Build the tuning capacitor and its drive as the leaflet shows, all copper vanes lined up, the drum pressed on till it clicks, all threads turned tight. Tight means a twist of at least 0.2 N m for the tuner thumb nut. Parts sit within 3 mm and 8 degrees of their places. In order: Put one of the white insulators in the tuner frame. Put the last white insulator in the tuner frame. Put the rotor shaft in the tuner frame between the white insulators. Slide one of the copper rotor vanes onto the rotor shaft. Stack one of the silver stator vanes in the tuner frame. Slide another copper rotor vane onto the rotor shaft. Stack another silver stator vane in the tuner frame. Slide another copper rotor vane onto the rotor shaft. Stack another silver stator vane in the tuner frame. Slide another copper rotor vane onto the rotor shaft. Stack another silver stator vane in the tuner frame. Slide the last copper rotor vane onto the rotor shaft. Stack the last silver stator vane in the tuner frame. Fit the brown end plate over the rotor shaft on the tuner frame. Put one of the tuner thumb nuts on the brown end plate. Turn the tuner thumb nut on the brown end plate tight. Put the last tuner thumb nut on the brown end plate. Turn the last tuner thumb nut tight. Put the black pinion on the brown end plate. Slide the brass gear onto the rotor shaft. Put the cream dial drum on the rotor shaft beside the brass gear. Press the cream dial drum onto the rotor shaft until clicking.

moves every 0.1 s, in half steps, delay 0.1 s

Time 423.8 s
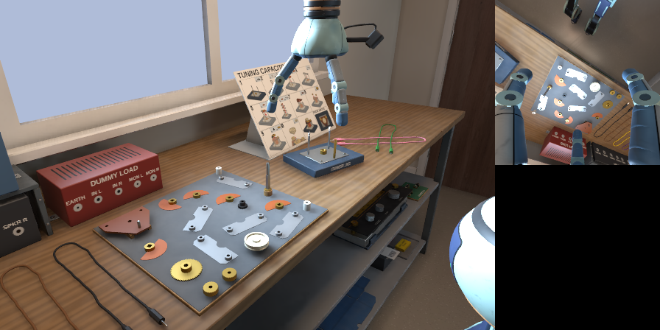C524 R530543402500600500436500423142t500418647i571541647m429541647e600437377

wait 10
B505502495
B515507485
B524512475
B524512475
B514507485
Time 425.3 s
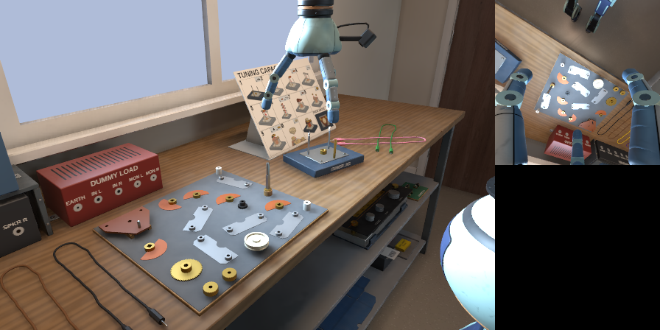C524 R526542407499600500433499426142t500418647i571541647m429541647e594437379

hold
hold
hold
hold
hold
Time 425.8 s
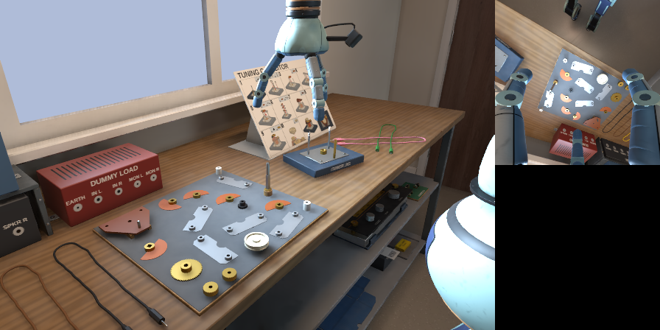C524 R523542410499600500431500428142t500418647i571541647m429541647e591437380

hold
hold
hold
hold
R502512502t500509500i492495500m508495500
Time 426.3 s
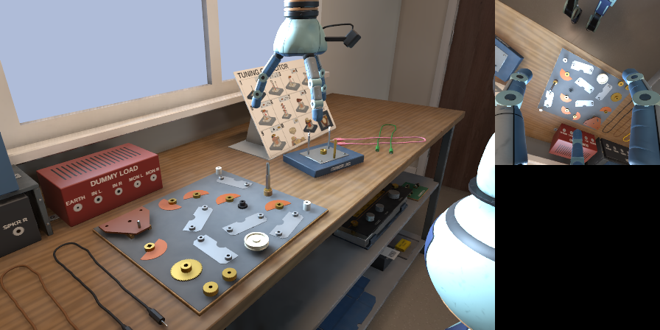C524 R523543410500600500431500428142t500418647i571541647m429541647e591437380

R506526506t500512500i490494500m510494500
R508546510500502500500t500511500i490495500m510495500
R510562514t500508499i491495499m509495499
R512576518500504500500t500506500i491495500m509495500
R512576518500506500500t500505500i491494500m509494500
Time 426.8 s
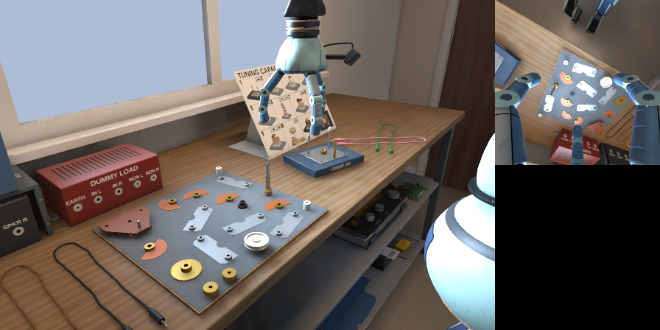C524 R524552412500600500430500428120t500432647i559534647m441534647e586438383

R514578516500506500500t500506500i490494500m510494500
R514576516502506500500t500507500i490494500m510494500
R514576518502506500500t500508500i490495500m510495500
R514578518500506500500t500508500i490494498m510494498
R514580516500506500500t500508500i490494494m510494494
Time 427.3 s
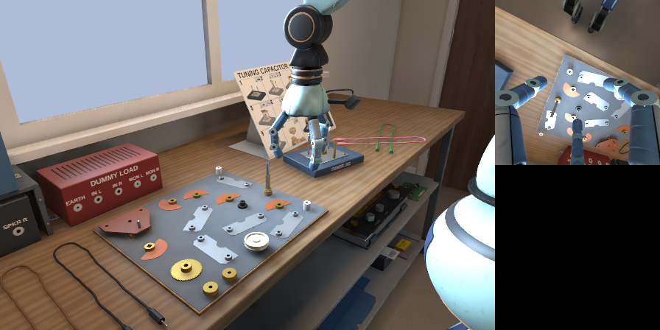C524 R528574417500600500426500432091t500442647i544525647m456525647e573443392

R514578516502506500500t500508500i490494490m510494490
R512576514t500508500i489494488m511494488
R510570512500502502500t500512494i490494491m510494491
R506552508t500512491i490495495m510495495
R502530502t500511489i493496499m507496499
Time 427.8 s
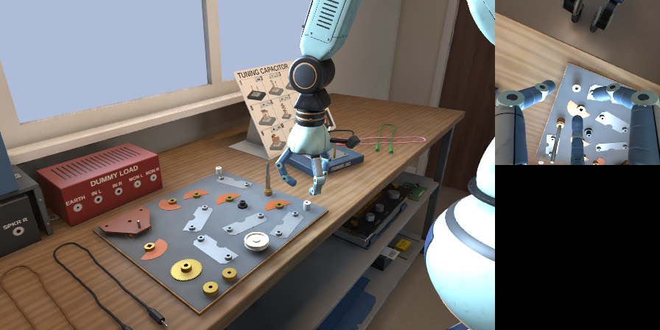C524 R531595422500600499424500435056t500455646i527516634m473516634e560453403

R502516500502500500500t500512491
R500506500t500510494
Rt500508498
Rt500505500
Rt500496502i497498498m503498498
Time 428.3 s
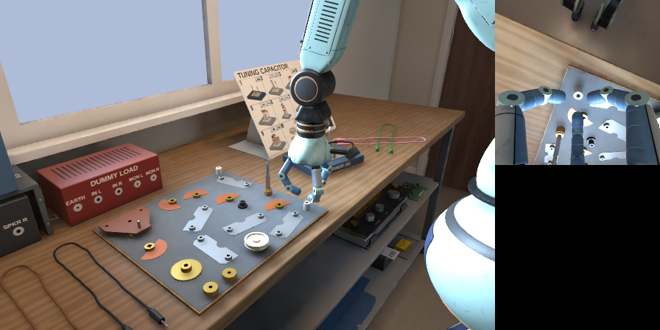C524 R531600422500600500423500436033t500473633i520512633m479512633e557456406

Rt500502500i499500500m501500500
Rt500503499
hold
Ri501500500m499500500
hold
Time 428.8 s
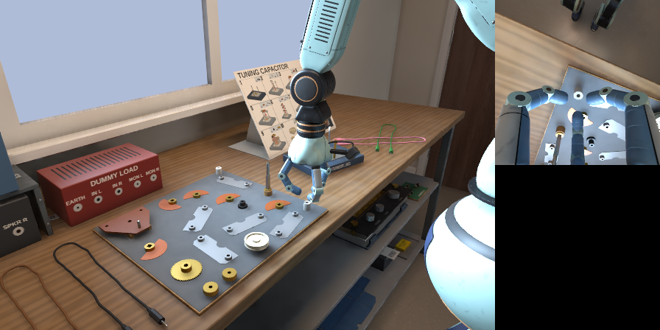C524 R531600422500600500423500436029t500477633i519512633m481512633e557456406

R500502500
R500508500
R500516502
R500528502
R500536502
R500530500
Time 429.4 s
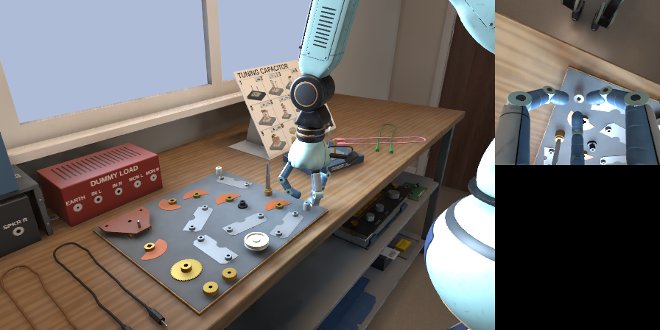C524 R531603422500600500424500436030t500477633i520511633m480511633e554459408

R500518500
R500508500
hold
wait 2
Rt500505500i496498500m504498500
hold
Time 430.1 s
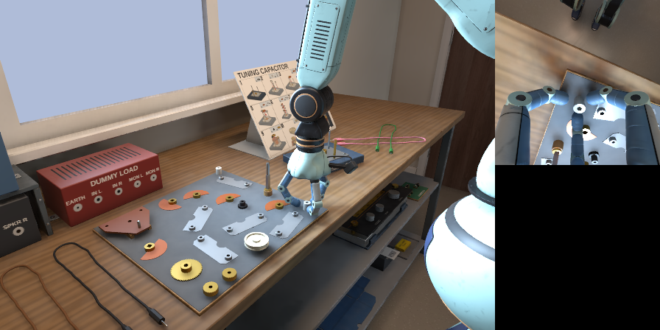C524 R531608422500600500423500436030t500477633i520511633m480511633e551462410

Ri496498500m504498500
Rt500504500i496497500m504497500
Ri496497500m504497500
Rt500504500i496497500m504497500
Rt500504500i495498500m505498500
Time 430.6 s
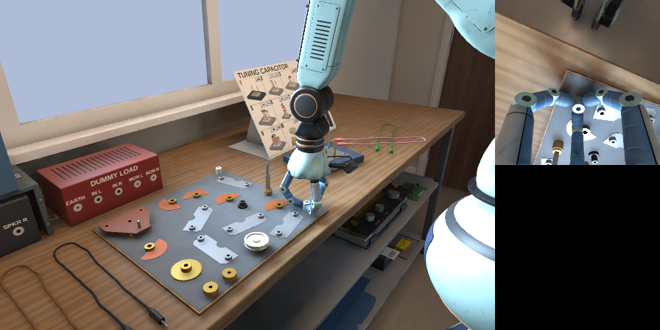C524 R531608422500600500423500436017t500484633i514508633m486508633e551462410

Rt500502500i499500500m501500500
Rt500503497i494497496m506497496
Rt500507494i489494491m511494491
Rt500510493i485492488m515492488
Rt500509494i486492489m514492489
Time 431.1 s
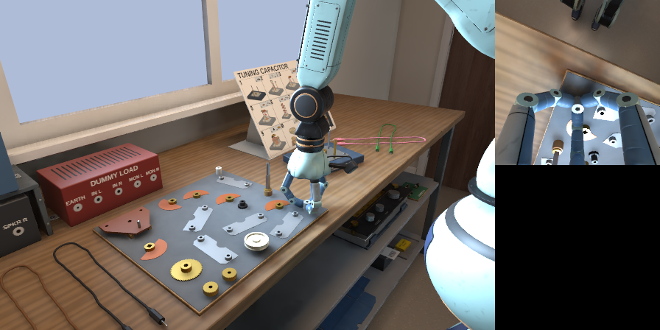C524 R531608422500600500423500436012t500486632i512507632m488507632e551462410

hold
Rm513492490
hold
hold
R500490500
R500478502
